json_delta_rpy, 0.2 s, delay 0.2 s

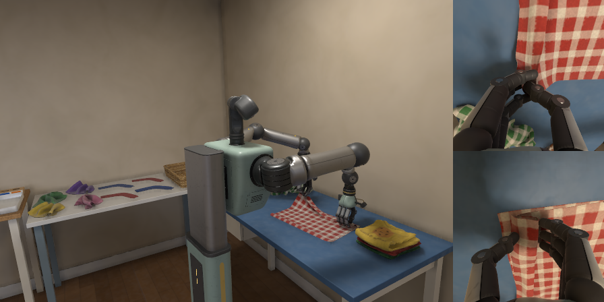R 607 -157 867, -4 -1 -100, -100 -5 4, 34, tips 0 -25 144, 23 26 146, 0 27 146, -23 26 146. L 627 165 922, 0 0 -100, -100 4 0, 0, tips 0 0 141, 23 6 142, 0 -13 148, -23 3 142. Base. Camera -630 -1045 1559, 51 84 -21, 85 -53 -5

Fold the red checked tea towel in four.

{"right": {"position": {"x": -0.2, "y": -0.8, "z": -0.7}, "grip": 0.30}}
